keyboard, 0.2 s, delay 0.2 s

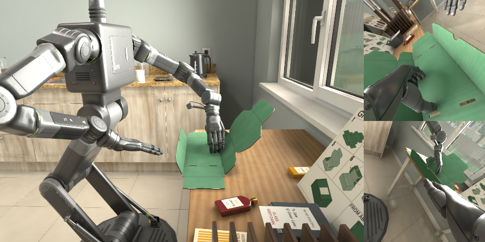R -182 424 850, 17 98 10, 84 -20 50, 28, tips 58 102 75, 26 141 100, 4 149 106, -18 142 101, -39 122 87. L 117 439 1037, 1 100 0, -2 0 100, 75, tips 18 -1 125, 21 -91 125, 5 -90 125, -12 -93 122, -28 -94 107. Base. Camera 1216, -1 29 96, 100 3 0

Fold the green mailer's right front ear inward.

R> z3 thumb 15 -15 0 index 0 -11 7 middle -1 -13 6 ring -3 -13 6 little -5 -13 9 L> x1
